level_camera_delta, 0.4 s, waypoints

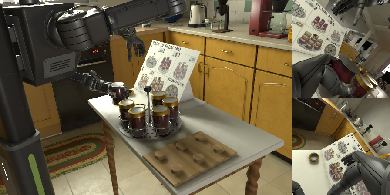R -77 284 1176, 0 100 0, 40 1 92, 81, tips 13 -8 104, 18 86 105, 3 86 106, -11 86 102, -24 86 87. L -152 429 1080, 35 18 -92, -93 2 -35, 54, tips 12 -4 104, 17 -70 105, 3 -71 105, -12 -73 102, -24 -75 91. Base. Camera 532, -3 39 92, 100 7 0

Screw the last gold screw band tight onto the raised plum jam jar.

R455595606500474500499t500500500m500500500r500500500l500499500 L465526483500494500485t502457490i499526494m500515497r501508499l501504501 B500500500
